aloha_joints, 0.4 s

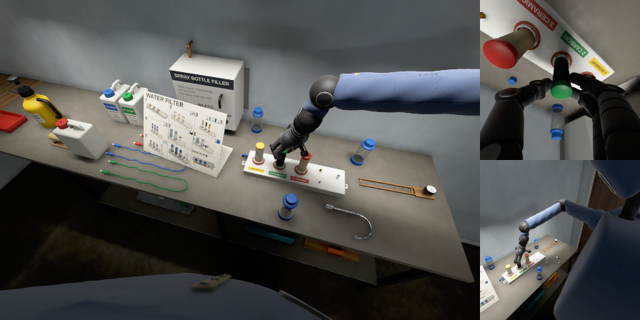R joints 91 28 -109 111 -60 -18 44, 726 -3 139, 24 18 -95, -57 82 1, 28, tips 0 -25 177, 15 25 178, -15 26 178. Torso joints 797. Base. Camera 130 16 825, 58 17 -80, 28 -96 0
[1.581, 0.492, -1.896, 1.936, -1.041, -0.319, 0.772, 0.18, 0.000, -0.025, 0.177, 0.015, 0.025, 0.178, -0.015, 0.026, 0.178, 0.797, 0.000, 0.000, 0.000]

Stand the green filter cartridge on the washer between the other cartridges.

[1.571, 0.491, -1.899, 1.931, -1.033, -0.328, 0.765, 0.09, 0.000, -0.024, 0.176, 0.015, 0.024, 0.178, -0.015, 0.025, 0.178, 0.797, 0.000, 0.000, 0.000]
